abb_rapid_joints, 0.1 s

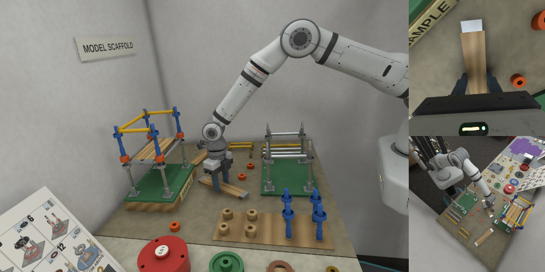R joints -17 55 83 0 42 31, 655 180 818, -1 0 -100, -24 -97 0, 43. Torso joints 528. Base. Camera 263 864 1317, 50 -79 -35, -86 -49 -14
MoveAbsJ [-16.8,55.3,83.4,0.0,41.7,30.9], vmax, fine, tool0;
g_MoveTo 43.2;
Set_torso [527.8];
Set_base [0.0,0.0,0.0];

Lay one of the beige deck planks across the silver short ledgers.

MoveAbsJ [-16.7,51.7,85.3,0.2,42.9,34.1], vmax, fine, tool0;
g_MoveTo 33.5;
Set_base [-0.2,0.0,0.0];
